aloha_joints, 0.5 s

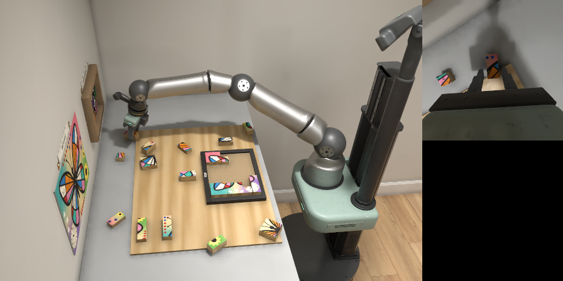R joints 28 60 49 46 -52 75 31, 762 -176 41, 21 -18 -96, -44 -90 7, 40. Torso joints 308. Base. Camera 597 1153 1066, -8 -77 -63, -100 10 1
[0.497, 1.044, 0.850, 0.799, -0.910, 1.317, 0.548, 0.36, 0.308, 0.000, 0.000, 0.000]

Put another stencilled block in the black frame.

[0.496, 1.042, 0.850, 0.793, -0.907, 1.322, 0.539, 0.18, 0.308, 0.000, 0.000, 0.000]
